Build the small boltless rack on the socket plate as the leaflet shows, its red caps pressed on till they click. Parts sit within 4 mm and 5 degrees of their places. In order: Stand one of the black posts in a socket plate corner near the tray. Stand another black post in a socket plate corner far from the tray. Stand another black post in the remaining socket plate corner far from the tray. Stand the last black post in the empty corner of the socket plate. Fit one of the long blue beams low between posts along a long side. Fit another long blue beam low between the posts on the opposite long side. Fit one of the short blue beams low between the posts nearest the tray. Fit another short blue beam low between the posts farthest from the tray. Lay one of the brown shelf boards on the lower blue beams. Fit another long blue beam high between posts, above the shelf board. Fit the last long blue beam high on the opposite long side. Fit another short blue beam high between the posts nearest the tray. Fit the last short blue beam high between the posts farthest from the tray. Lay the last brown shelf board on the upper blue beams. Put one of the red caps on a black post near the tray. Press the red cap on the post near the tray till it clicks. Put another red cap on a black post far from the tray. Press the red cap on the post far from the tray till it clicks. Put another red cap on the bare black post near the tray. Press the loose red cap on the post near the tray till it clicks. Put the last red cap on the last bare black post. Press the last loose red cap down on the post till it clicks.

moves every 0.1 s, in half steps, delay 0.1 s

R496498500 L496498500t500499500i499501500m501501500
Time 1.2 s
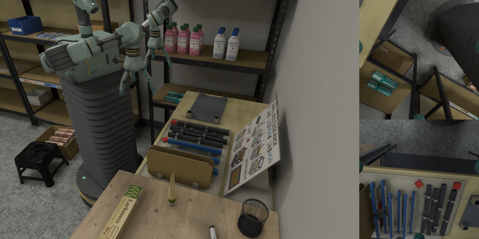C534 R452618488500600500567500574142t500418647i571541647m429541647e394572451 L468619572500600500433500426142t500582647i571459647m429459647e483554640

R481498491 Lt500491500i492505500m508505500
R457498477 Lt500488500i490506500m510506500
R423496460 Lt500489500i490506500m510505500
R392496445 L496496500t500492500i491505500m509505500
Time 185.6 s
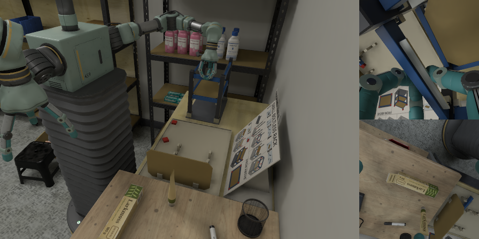C534 R414590360500600500539500592142t500418647i571541647m429541647e352563349 L540625533490596474530528591008t500516644i506492642m495492642e489565591

hold
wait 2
L498502501t500486493i490510492m511510491
Lt500497498i501503499m499503499
Lt500510502i515495504m485495504
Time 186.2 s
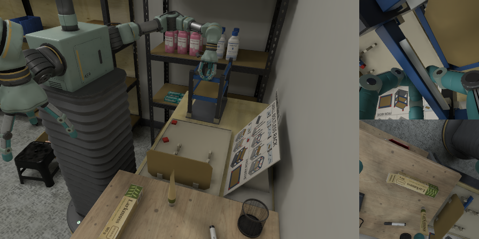C534 R414590360500600500539500592142t500418647i571541647m429541647e352563349 L540626532490596474530528591008t500516644i506492642m495492642e489565591

Lt500514503i519492505m480492505
Lt500515503i521492505m478492505
Lt500508501i511496502m488496502
Lt500502500
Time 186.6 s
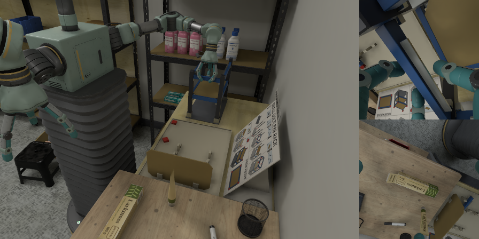C534 R414590360500600500539500592142t500418647i571541647m429541647e352563349 L540626532490596474530528591046t500531647i526484647m474484647e489565591

L496492502i500501500m500501500
L499470507i499500500m501500500
L500444509t500499500
L494428496499500503500t500493498i492504498m508504498
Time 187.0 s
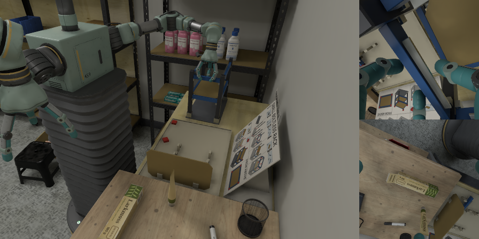C534 R414590360500600500539500592142t500418647i571541647m429541647e352563349 L540622533490596474530528591045t500531647i526485647m473485647e489564591

L481432471497500508500t500498500i498501500m502501500
L458464431497500512500t500492498i491505497m509506497
L441500397496498515500t500502501i502499501m498499501
L430532376497498512500e532508453
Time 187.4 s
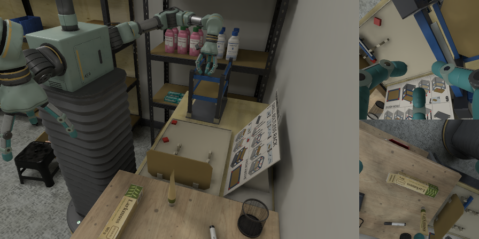C534 R414590361500600500539500592142t500418647i571541647m429541647e352563349 L534615523485595472529531591032t500525646i520488645m480489645e491561587

L426546373496498511500t500504501e532518453
L425554376497498508500e535524445
L426558377496498506500e538534437
L429564378e537536431
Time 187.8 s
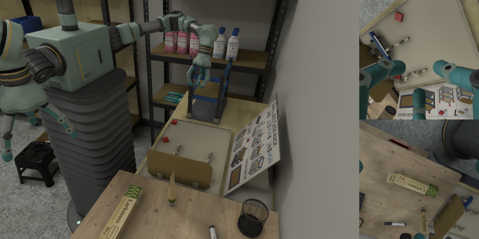C534 R414590360500600500539500592142t500418647i571541647m429541647e352563349 L521624500480594471525534591040t500529647i524486647m476486647e497564578

L429566380e538540422
L431572384e535542417
L432574386499498498500e533542407
L435578387498498496500e529542402
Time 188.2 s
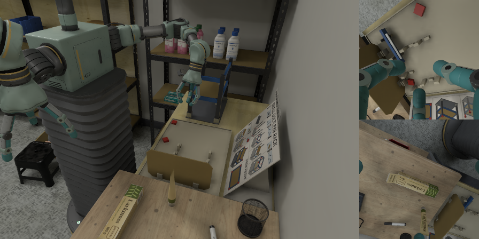C534 R414590360500600500539500592142t500418647i571541647m429541647e352563349 L509637479480593470525534591040t500529647i524486647m476486647e503571564

L435582389499498494500e523550394
L437586392500500491500e518552392
L439590396501500488500
L442596403501500487500
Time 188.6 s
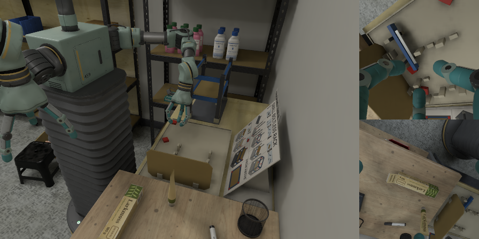C534 R414590360500600500539500592142t500418647i571541647m429541647e352563349 L498653458484594471526532591040t500529647i524486647m476486647e507580544

L448598412501500487500
L461588432500500489500
L473570455500500491500
L488540479
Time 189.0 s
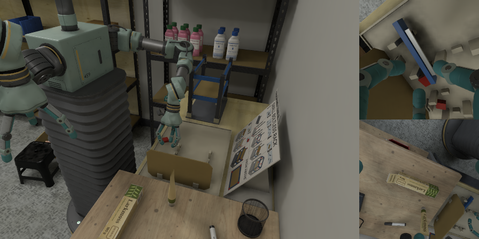C534 R414590360500600500539500592142t500418647i571541647m429541647e352563349 L491669444490596472528530591040t500529647i524486647m476486647e506591528

L495516493
hold
hold
hold
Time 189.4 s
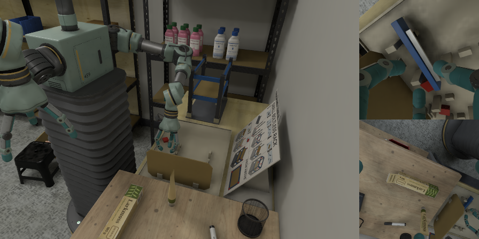C534 R414590360500600500539500592142t500418647i571541647m429541647e352563349 L491672443491596472529529591040t500529647i524486647m476486647e505592526

L496514495
L493532488
L492546486
L494548487
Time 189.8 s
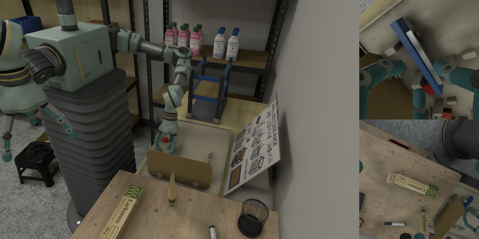C534 R414590360500600500539500592142t500418647i571541647m429541647e352563349 L490675442491596472529529591040t500529647i524486647m476486647e505594525

L495544489e489528476
L493540490
L498524495
L497512499
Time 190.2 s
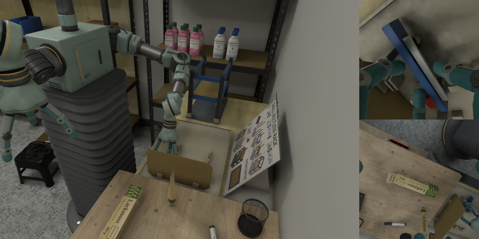C534 R414590360500600500539500592142t500418647i571541647m429541647e352563349 L489684439491596472529529591038t500529647i523487646m477487646e502600520

hold
Lt500495500i498502501m502502501
Lt500488500i492505501m508506501
Lt500497499i499502499m502502499
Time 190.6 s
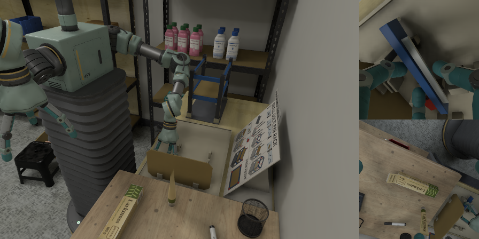C534 R414590360500600500539500592142t500418647i571541647m429541647e352563349 L489684439491595472529530591031t500524647i519488647m480488647e502601520

Lt500490496i489507495m512507494
Lt500484492i480512488m520512488
L497496503499500498500t500478489i475514484m525515484
Lt500487495i487509493m513509493
